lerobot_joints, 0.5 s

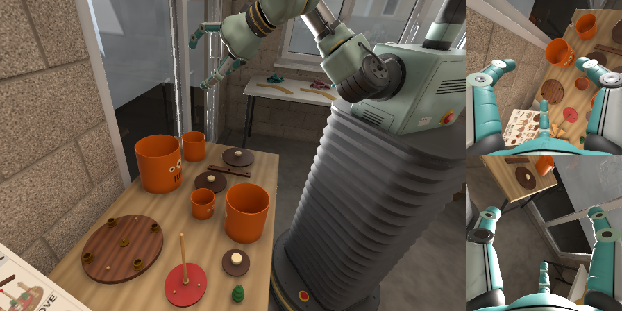R joints 50 56 -34 134 -111 76 -135, 417 -116 1102, 28 77 -57, 95 -13 29, 142, tips 0 -82 147, 71 41 147, -71 41 147. L joints 134 24 58 131 45 128 75, 166 599 1236, 62 43 -66, 34 -90 -27, 105, tips 0 64 147, 51 -30 147, -51 -29 147. Torso joints 401. Base. Camera -377 776 1366, 74 -36 -56, -39 -92 7
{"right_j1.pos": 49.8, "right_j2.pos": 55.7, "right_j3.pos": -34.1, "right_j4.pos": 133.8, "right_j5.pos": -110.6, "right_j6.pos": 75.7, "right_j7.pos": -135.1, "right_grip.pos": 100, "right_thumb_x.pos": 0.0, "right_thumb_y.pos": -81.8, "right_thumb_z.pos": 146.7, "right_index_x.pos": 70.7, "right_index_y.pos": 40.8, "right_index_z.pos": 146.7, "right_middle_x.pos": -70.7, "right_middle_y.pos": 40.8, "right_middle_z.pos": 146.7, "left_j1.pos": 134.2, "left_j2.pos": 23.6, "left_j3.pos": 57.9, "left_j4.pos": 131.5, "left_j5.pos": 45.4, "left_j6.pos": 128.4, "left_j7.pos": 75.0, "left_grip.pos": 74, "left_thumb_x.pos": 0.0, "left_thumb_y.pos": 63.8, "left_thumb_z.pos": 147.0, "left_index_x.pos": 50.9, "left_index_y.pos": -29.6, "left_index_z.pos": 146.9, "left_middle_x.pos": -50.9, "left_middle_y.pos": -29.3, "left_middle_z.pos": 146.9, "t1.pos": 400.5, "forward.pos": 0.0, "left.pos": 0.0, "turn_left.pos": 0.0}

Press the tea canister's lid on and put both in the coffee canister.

{"right_j1.pos": 49.8, "right_j2.pos": 55.7, "right_j3.pos": -34.1, "right_j4.pos": 133.8, "right_j5.pos": -110.6, "right_j6.pos": 75.7, "right_j7.pos": -135.1, "right_grip.pos": 100, "right_thumb_x.pos": 0.0, "right_thumb_y.pos": -81.8, "right_thumb_z.pos": 146.7, "right_index_x.pos": 70.7, "right_index_y.pos": 40.8, "right_index_z.pos": 146.8, "right_middle_x.pos": -70.7, "right_middle_y.pos": 40.8, "right_middle_z.pos": 146.8, "left_j1.pos": 129.6, "left_j2.pos": 29.0, "left_j3.pos": 59.7, "left_j4.pos": 136.0, "left_j5.pos": 52.4, "left_j6.pos": 116.5, "left_j7.pos": 53.1, "left_grip.pos": 48, "left_thumb_x.pos": 0.0, "left_thumb_y.pos": 48.4, "left_thumb_z.pos": 147.0, "left_index_x.pos": 31.8, "left_index_y.pos": -18.2, "left_index_z.pos": 146.9, "left_middle_x.pos": -31.8, "left_middle_y.pos": -18.3, "left_middle_z.pos": 146.9, "t1.pos": 400.5, "forward.pos": -0.1, "left.pos": -0.1, "turn_left.pos": 0.0}
